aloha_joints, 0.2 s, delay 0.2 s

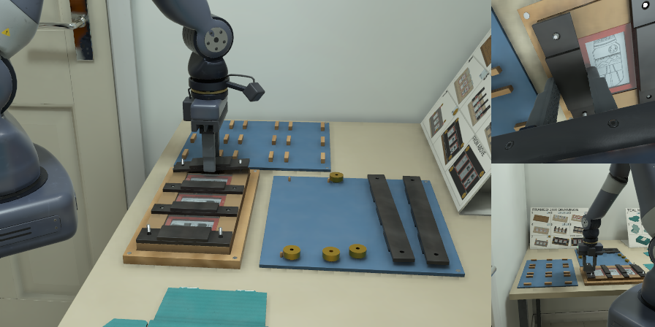R joints 6 36 107 0 37 31, 422 -36 40, -1 0 -100, -60 -80 1, 34. Torso joints 492. Base. Camera -37 -962 480, 46 80 -40, 86 -50 -2
[0.101, 0.635, 1.876, 0.001, 0.641, 0.536, 0.31, 0.492, 0.000, 0.000, 0.000]

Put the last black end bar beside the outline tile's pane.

[0.100, 0.646, 1.875, 0.001, 0.630, 0.537, 0.28, 0.492, 0.000, 0.000, 0.000]
